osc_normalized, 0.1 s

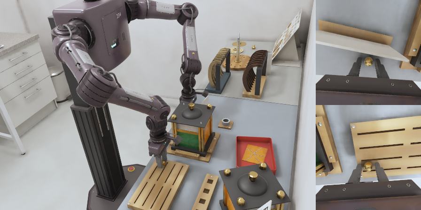R 372 -189 38, 0 0 -100, -2 -100 0, 36. L 364 191 15, 0 0 -100, -2 -100 0, 36. Base. Camera 805 -986 882, -40 75 -53, 91 40 -11

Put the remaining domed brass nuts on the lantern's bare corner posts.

[0.000, 0.000, 0.000, 0.000, 0.000, 0.000, 1.00, 0.000, 0.000, 0.000, -0.004, 0.004, 0.000, 0.95, 0.000, 0.000, 0.000]
